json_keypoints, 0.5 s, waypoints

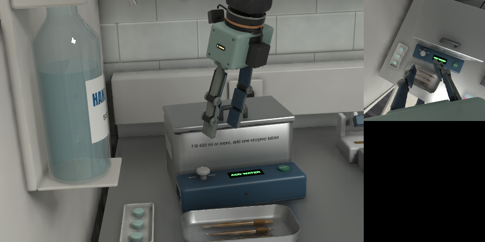R 506 278 187, 20 18 -96, 68 -74 0, 55. Camera -406 374 515, 94 -2 -34, -4 -100 -4
{"arm": {"points": [482.6, 256.6, 302.9, 480.8, 305.9, 187.3, 531.4, 250.6, 187.2]}}

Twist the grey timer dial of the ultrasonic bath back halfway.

{"arm": {"points": [482.4, 256.3, 304.8, 480.3, 305.5, 189.1, 530.9, 250.2, 189.0]}}
